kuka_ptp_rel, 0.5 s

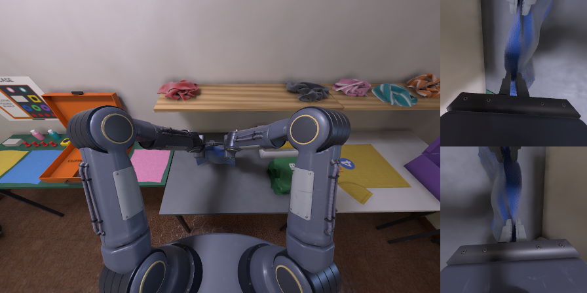R joints -20 46 1 98 -71 23 -14, 582 -34 161, 54 11 -83, 84 1 54, 8. L joints -13 41 0 102 -73 19 -17, 581 91 160, 54 -10 -83, -84 0 -55, 11. Torso joints 521. Base. Head 0 48. Camera 53 0 773, 67 0 -74, 0 -100 0

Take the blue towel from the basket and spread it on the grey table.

R: PTP_REL {A1 -5.94, A2 -1.73, A3 -6.42, A4 8.02, A5 -9.60, A6 -4.52, A7 14.78}
R: GRIP(4.5)
L: PTP_REL {A1 -5.75, A2 -1.62, A3 -6.28, A4 7.46, A5 -11.92, A6 -3.84, A7 15.26}
L: GRIP(6.5)
